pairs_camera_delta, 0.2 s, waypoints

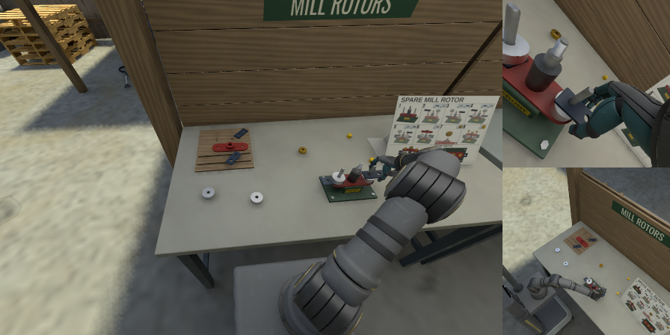R 494 25 760, 0 66 75, -10 -74 66, 43, tips 13 12 105, 18 67 106, 4 67 105. Base. Head -6 49. Camera 669, 0 -66 -75

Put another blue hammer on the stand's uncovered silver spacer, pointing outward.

position x=+0 y=-12 z=-14 grip=+2 thumb thumb_x=-1 thumb_y=-1 thumb_z=+0 index index_x=+0 index_y=+1 index_z=+0 middle middle_x=+0 middle_y=+1 middle_z=+0 | base forward=+0 left=+0 turn_left=+0.0 | head pan=-0.2 tilt=-0.1
